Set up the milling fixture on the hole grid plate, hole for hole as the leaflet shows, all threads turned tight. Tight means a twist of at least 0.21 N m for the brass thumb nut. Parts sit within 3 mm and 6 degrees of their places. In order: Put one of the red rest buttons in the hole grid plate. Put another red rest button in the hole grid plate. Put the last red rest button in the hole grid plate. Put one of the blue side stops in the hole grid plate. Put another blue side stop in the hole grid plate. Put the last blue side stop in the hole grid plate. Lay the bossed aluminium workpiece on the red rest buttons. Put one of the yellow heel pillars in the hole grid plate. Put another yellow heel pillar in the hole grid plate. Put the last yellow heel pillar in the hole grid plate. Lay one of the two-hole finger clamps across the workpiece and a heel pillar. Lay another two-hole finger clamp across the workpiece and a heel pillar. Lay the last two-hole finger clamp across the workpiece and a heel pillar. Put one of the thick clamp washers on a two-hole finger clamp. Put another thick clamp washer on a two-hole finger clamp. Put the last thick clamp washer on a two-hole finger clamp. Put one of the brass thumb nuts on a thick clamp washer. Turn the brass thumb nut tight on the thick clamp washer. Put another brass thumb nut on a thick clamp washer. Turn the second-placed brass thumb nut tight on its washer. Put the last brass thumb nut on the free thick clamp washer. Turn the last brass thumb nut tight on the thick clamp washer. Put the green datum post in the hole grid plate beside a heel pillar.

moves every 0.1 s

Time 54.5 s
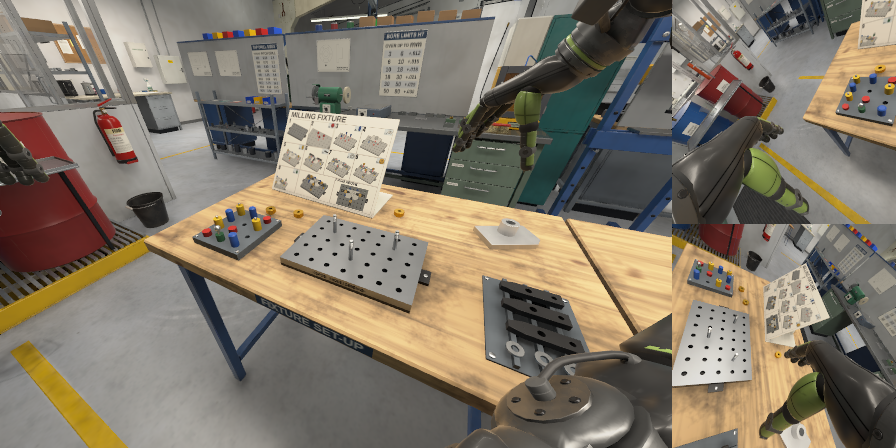C533 R567533351500600499450500587096t515488623i521606624m504606625r487607622l472604602e616534288 L398535322500600501549501413096t515512623i521394624m504394625r487393622l472396602e387528240 E470533

R499499499 L499499499
R499497499 L499498499
R499493499e500495500 L499494499e500495500
R499488499e500490500 L500489499e500489500
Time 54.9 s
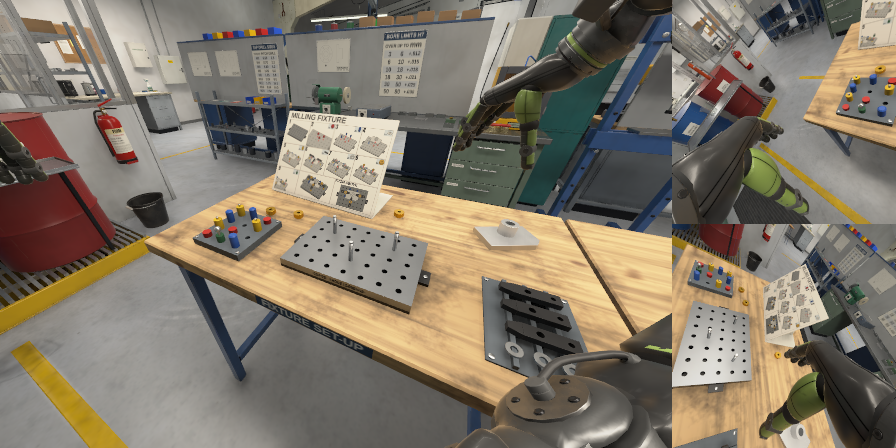C533 R567532351500600499450500587096t515488623i521606624m504606625r487607622l472604602e616534288 L398534322500600501549501413096t515512623i521394624m504394625r487393622l472396602e387529240 E470533

R500483499e501485500 L500484499e500484500
R500479499e500480500 L499480499e500481500
R499475499e499476499 L499475499e501478501
R499474499e499475499 L499475499e502477501
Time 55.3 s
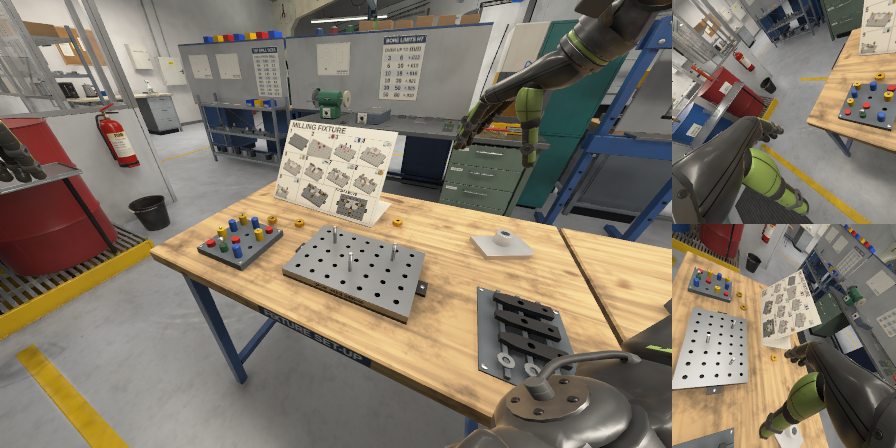C533 R567531351500600499450500587096t515488623i521606624m504606625r487607622l472604602e616534288 L398533322500600501549501413096t515512623i521394624m504394625r487393622l472396602e387529240 E470533

R499476499e499477499 L499476499e501478501
R499478499e500479500 L499478499e501479500
R499480499e500482501 L500480499e500480500
R500480499e500481500 L500480499e500481500
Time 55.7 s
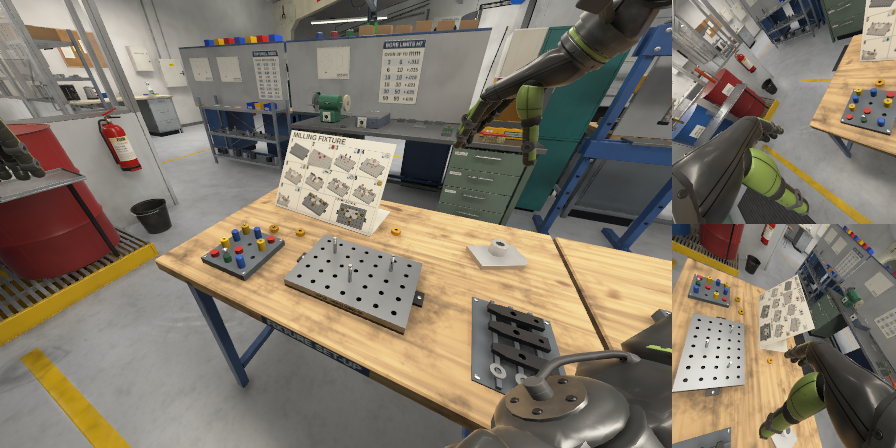C533 R567531351500600499450501586096t515488623i521606624m504606625r487607622l472604602e615533287 L398533322500600501549501413096t515512623i521394624m504394625r487393622l472396602e388528240 E470533

R499480499e500481500 L499481499e500481500
R499480498e500482500 L499481498e499482500
R499479498e500481500 L499480498e500481500
R500480499e500481500 L499480499e500481500
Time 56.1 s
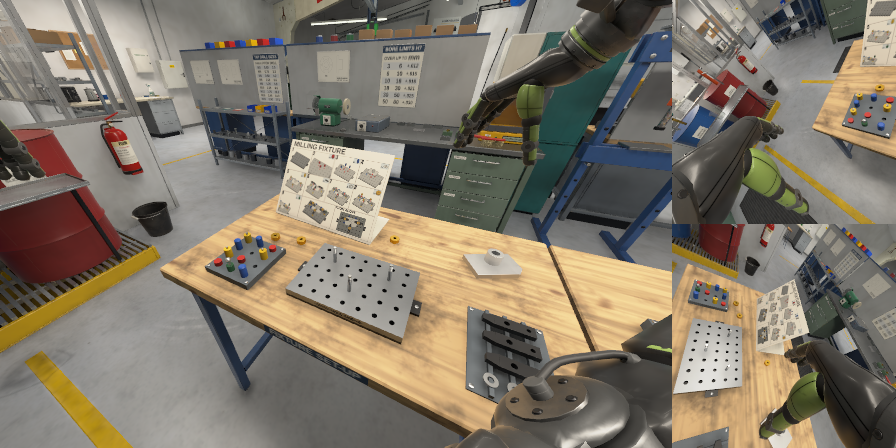C533 R567531351500600499450501587096t515488623i521606624m504606625r487607622l472604602e615533287 L398533322500600501549501413096t515512623i521394624m504394625r487393622l472396602e388528240 E470533

R500481499e501482501 L500481499e500481500
R499480498e501482501 L500480499e499480500
R499478498e500479500 L499478498e500479500
R499478499e500479500 L499478498e500479499
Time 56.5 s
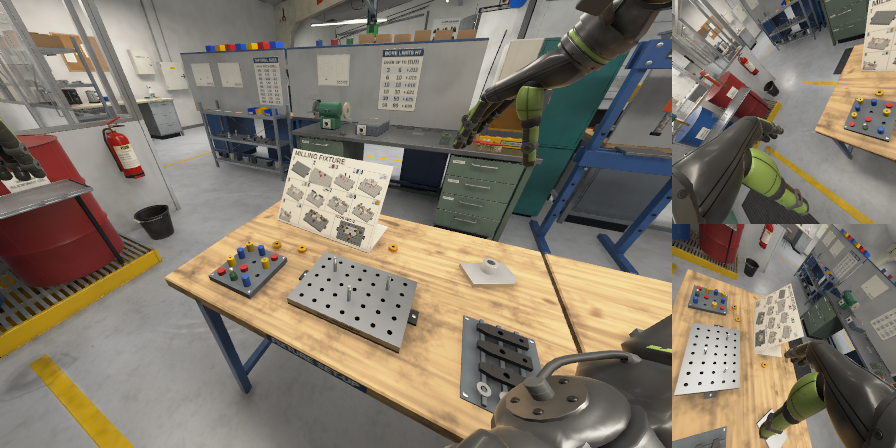C533 R567531351500600499450501587096t515488623i521606624m504606625r487607622l472604602e615533287 L398533322500600501549501413096t515512623i521394624m504394625r487393622l472396602e387528240 E470533

R499478498e500480500 L499479498e500479500
R500478498e500481500 L499479498e500480500
R500479498e500481500 L500480498e500481500
R500480498e500481500 L500480498e500481500
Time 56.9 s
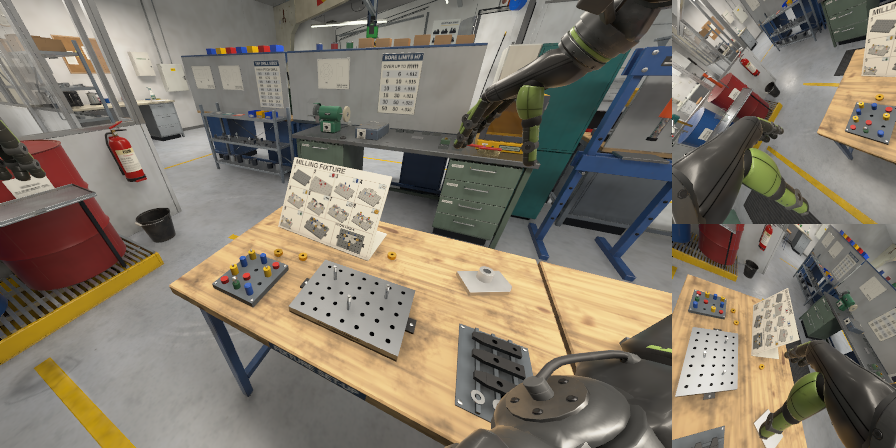C533 R567531351500600499450501587096t515488623i521606624m504606625r487607622l472604602e615533287 L398533322500600501549501413096t515512623i521394624m504394625r487393622l472396602e388528240 E470533

R499481498e501482501 L500481498e499481500
R499484498e502486502 L499485498e497483499
R499489498e502491502 L499490498e498488499
hold
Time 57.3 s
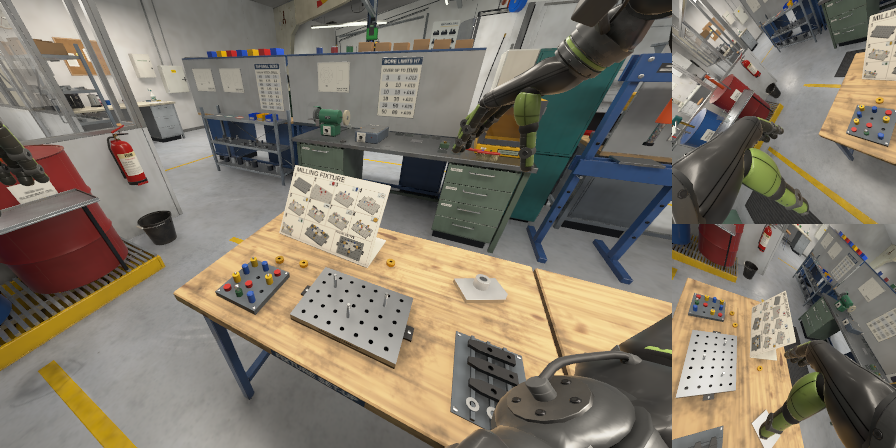C533 R567533351500600499450500587096t515488623i521606624m504606625r487607622l472604602e616535288 L398535322500600501549501413096t515512623i521394624m504394625r487393622l472396602e387529239 E470533

R500498498
hold
L500497498
hold
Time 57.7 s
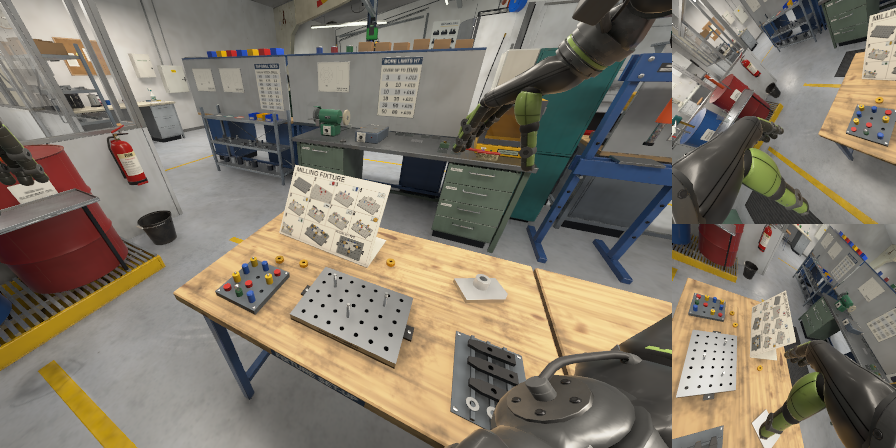C533 R567533351500600499450501587096t515488623i521606624m504606625r487607622l472604602e616534288 L398535322500600501549501413096t515512623i521394624m504394625r487393622l472396602e387528239 E470533

hold
B501500494
B503500483
B506500470
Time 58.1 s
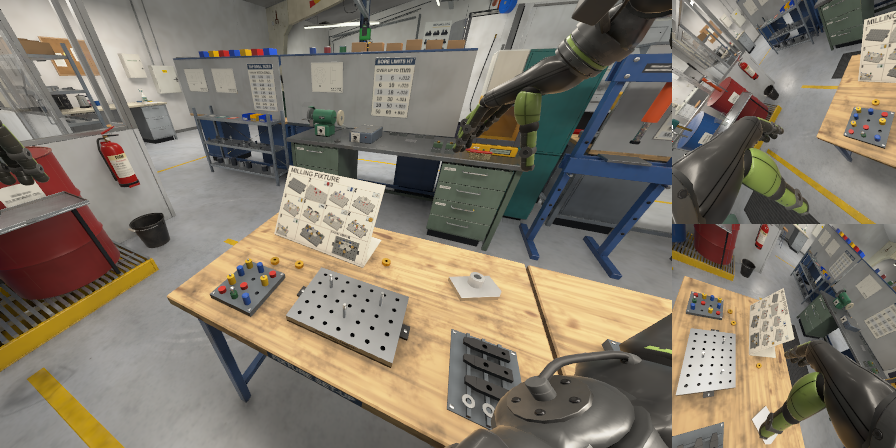C533 R567533351500600499450501587096t515488623i521606624m504606625r487607622l472604602e616534289 L398535322500600501549501413096t515512623i521394624m504394625r487393622l472396602e387528238 E470533

B508500458
B510500447
B512499439
B514499432
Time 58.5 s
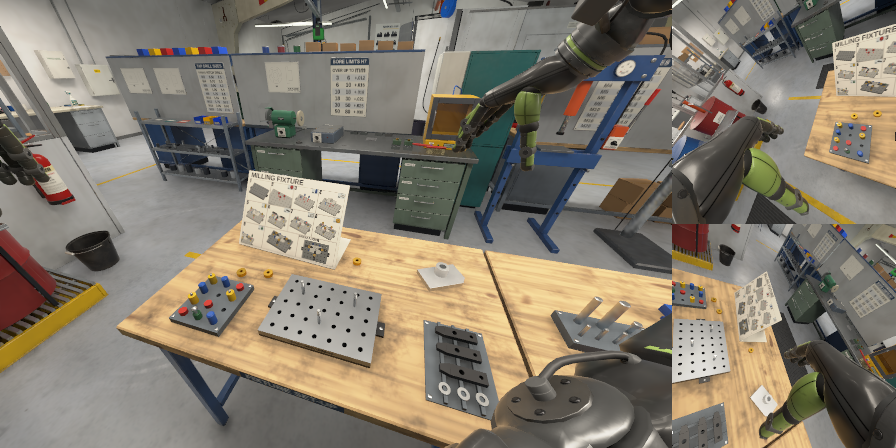C533 R567533351500600499450501587096t515488623i521606624m504606625r487607622l472604602e615534290 L398535322500600501549501413096t515512623i521394624m504394625r487393622l472396602e387528236 E470533

B514499428
B514499426
B514499427
B514499430
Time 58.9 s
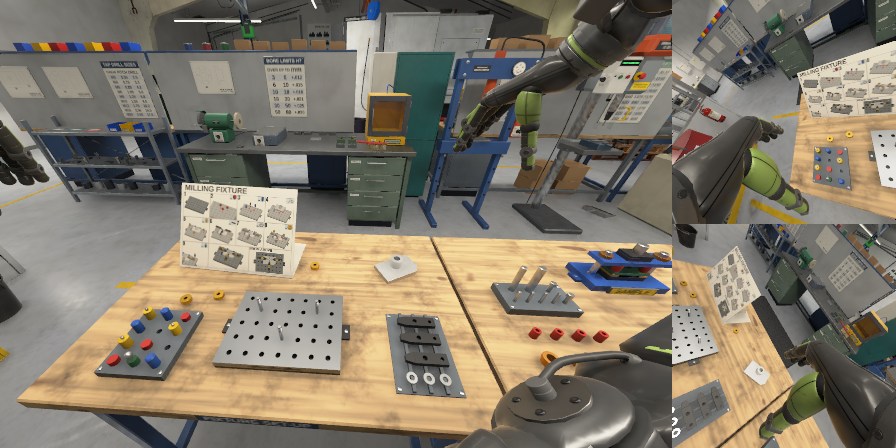C533 R567533351500600499450500587096t515488623i521606624m504606625r487607622l472604602e615534290 L398535322500600500549501413096t515512623i521394624m504394625r487393622l472396602e387528235 E470533

B513499435
B511500442
B509500452
B507500463
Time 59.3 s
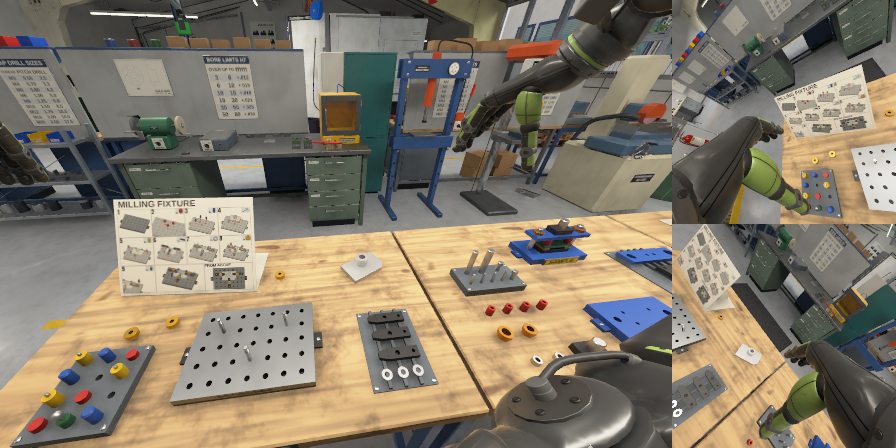C533 R567533351500600499450500587096t515488623i521606624m504606625r487607622l472604602e616534288 L398535321500600500549500413096t515512623i521394624m504394625r487393622l472396602e387528237 E470533

B505500475
B502500488
hold
hold
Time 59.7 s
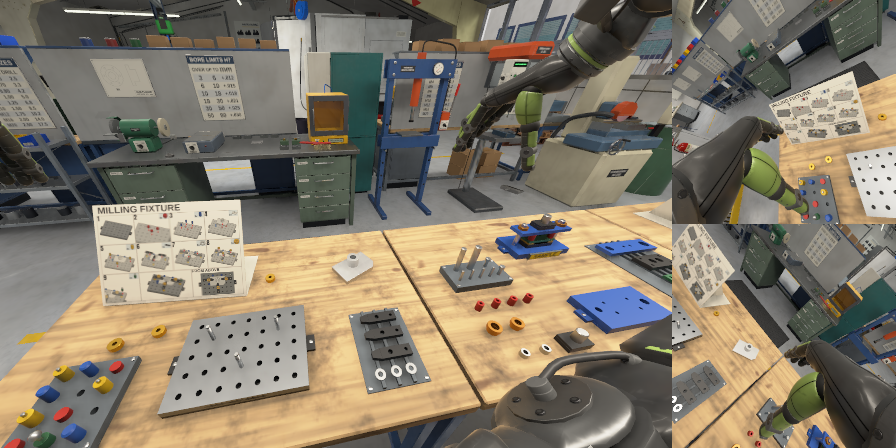C533 R567533351500600499450500587096t515488623i521606624m504606625r487607622l472604602e616534287 L398535321500600501549501413096t515512623i521394624m504394625r487393622l472396602e387528239 E470533

B500500500 E504502
E524511
E554524
E582536
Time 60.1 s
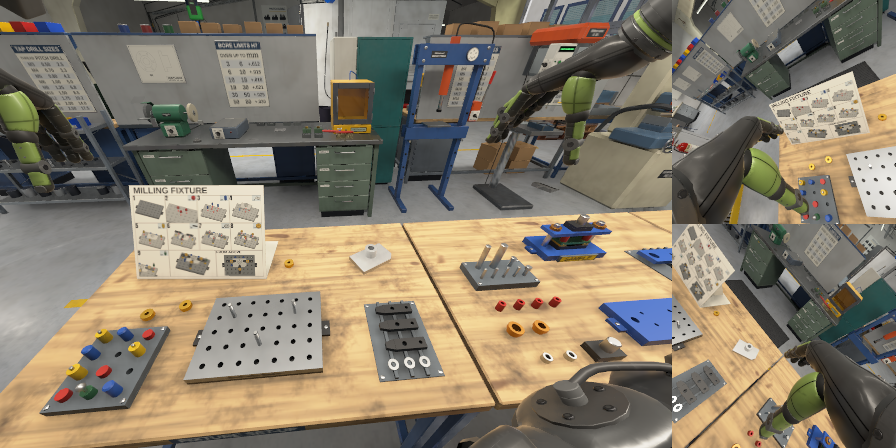C537 R583532341500600499462501592096t515488623i521606624m504606625r487607622l472604602e623533272 L411534335500600501537501407096t515512623i521394624m504394625r487393622l472396602e389527255 E478537

E595542
E587539
E560527
hold
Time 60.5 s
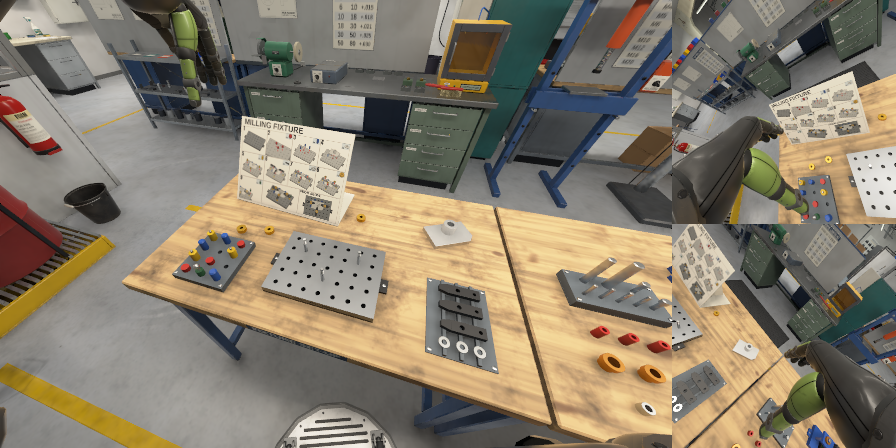C546 R616529308500600499495500600096t515488623i521606624m504606625r487607622l472604602e630530230 L452531360500600501503501400096t515512623i521394624m504394625r487393622l472396602e404524292 E498545

hold
hold
hold
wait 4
Li501500500r500516501l500505502
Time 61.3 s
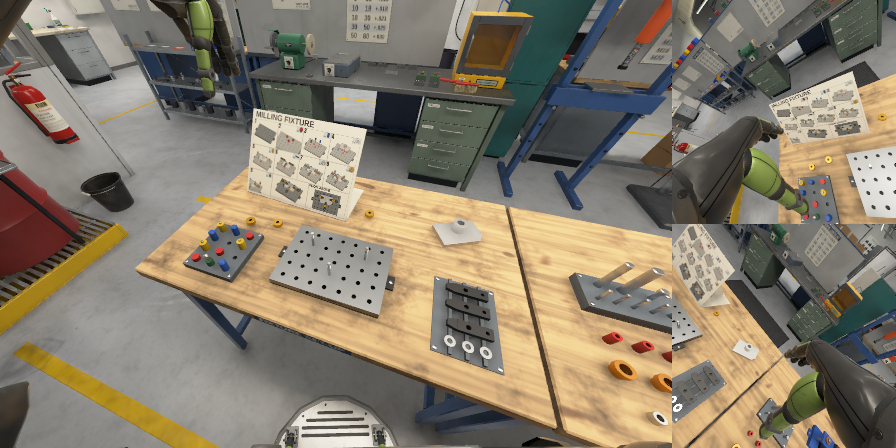C546 R617528305499600499498501600096t515488623i521606624m504606625r487607622l472604602e630530226 L455530361500600501501501400096t515512623i521394624m504394625r487393622l472396602e406524295 E499546

Li502500500m501500500r500543492l502529507
Li502500500m502500500r502562465l506558491
Lr503548448l507559463
Ll505533455
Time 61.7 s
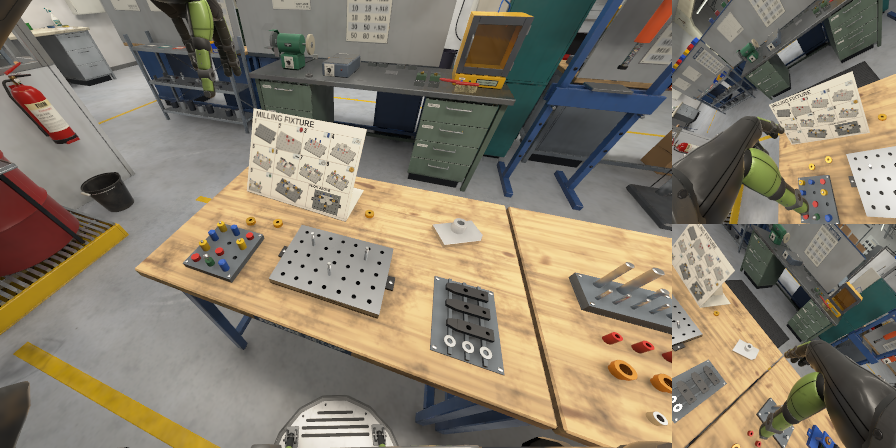C546 R617528305499600499498501600096t515488623i521606624m504606625r487607622l472604602e630530226 L455530361500600501501501400096t515512623i523394624m506394625r489456590l478454594e406524295 E499546

Ll501507468
Ll500499489
Lt500497501i501504501m500504500r500500495l500500495
L497507499t500488501i501515501m500512500
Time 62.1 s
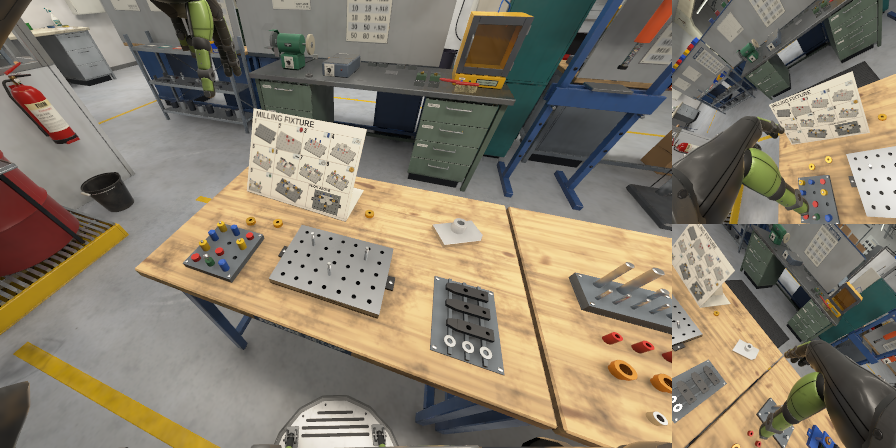C546 R617528305499600499498501600096t515488623i521606624m504606625r487607622l472604602e630530226 L455530361500600501501501400096t515512623i523395625m506395625r490460569l479461562e406524295 E499546

L495517500499499500500m500512500
L491529502499498500500t500487500i500511500m500512500
L489539504500497500500t500489500i500511500m500512500
L487546504500495500500t500487500i500512500m500512500
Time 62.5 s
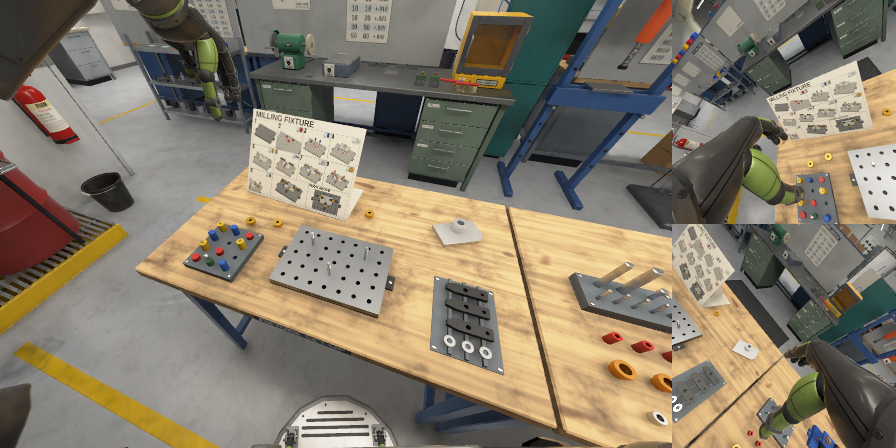C546 R617528306499600499498501600096t515488623i521606624m504606625r487607622l472604602e630530226 L452543363500600500504500400070t515496624i524412626m506410625r490460566l478461560e401531295 E499546

L487548504500494500500t500486500i500511500m500512500e484522496
L487549504500494500500t500489500i500512500m500512500
L487549503500494500500t500490500i500511500m500512500
L487550503500493500500t500491500i500506500m500505500
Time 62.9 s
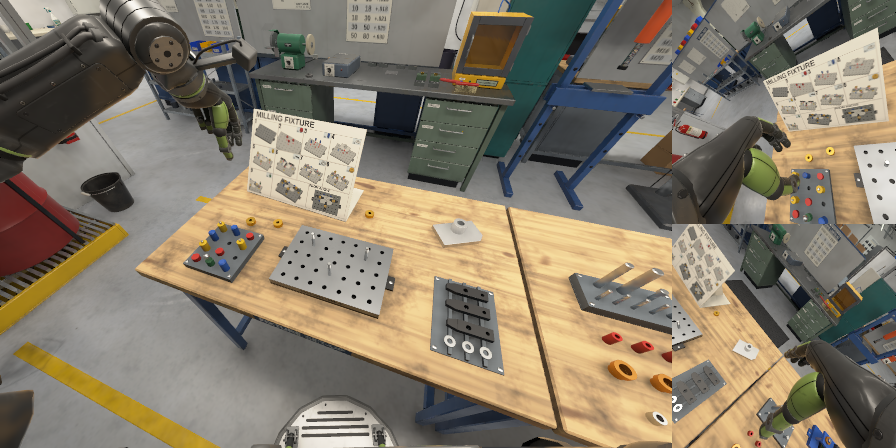C546 R617529305499600500498500600096t515488623i521606624m504606625r487607622l472604602e630530226 L447565365500600500513500401040t515482624i524428626m506426625r490460566l478461560e394541293 E499546

L487549504500493500500t500498500i500503500m500505500
L487549504500493500500t500497500e493520497
L487549504501493500500t500497499i499504499m500503499l500500499e494519497
L487549504501494500500t500498500i500501500m501501500e495520497
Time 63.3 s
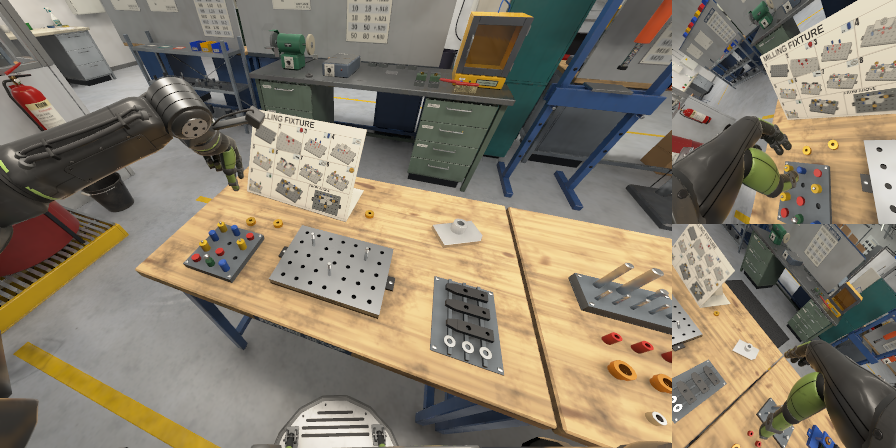C546 R617529305499600500498500600096t515488623i521606624m504606625r487607622l472604602e630530226 L442588367500600500524500403030t515477624i524431625m506431625r490460566l478461560e391551292 E499546

L488549504500495500500t500494499i500503499m500503499e497519498
L488548503500495500500t500500501i500498500m500500501
L489545503500495500500i500499500
L491541502500496500500t500502500
